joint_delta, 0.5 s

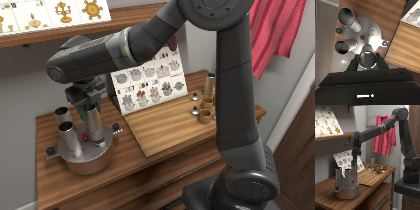R joints -54 28 83 -4 62 27, 423 364 269, 13 7 -99, 49 -87 0, 50. Torso joints 494. Base. Camera -124 322 703, 73 -27 -63, -35 -94 -1

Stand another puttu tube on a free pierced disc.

R501504508500487500486 B500500500
